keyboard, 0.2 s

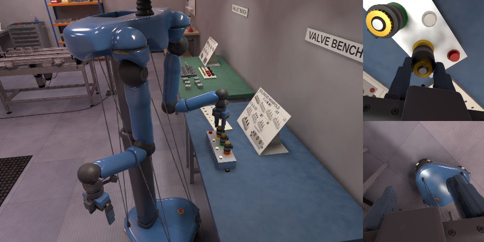R -346 806 626, 0 100 0, -87 0 49, 94. L 216 820 1278, 0 100 1, -75 -1 66, 37. Base. Camera 959, -2 52 86, 100 3 0

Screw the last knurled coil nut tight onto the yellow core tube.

L> f1 z19
